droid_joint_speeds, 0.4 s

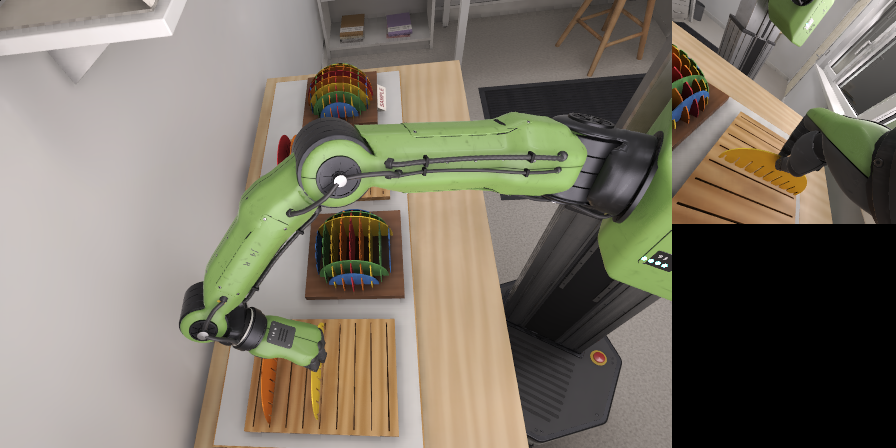R joints -57 131 64 84 31, 445 -426 131, 4 10 -99, -37 92 8, 0, tips 15 42 124, 16 55 126, 7 44 67, -10 41 60. Torso joints 677. Base. Camera 524 -205 843, -39 -38 -84, -51 85 -15

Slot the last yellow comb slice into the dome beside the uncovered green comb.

[0.01, 0.00, 0.01, 0.00, 0.01, 1.00, -0.003, -0.003, 0.001, 0.000, 0.000, 0.000, 0.000, 0.000, 0.000, 0.000, 0.000, 0.000, 0.101, 0.000, 0.000, 0.000]
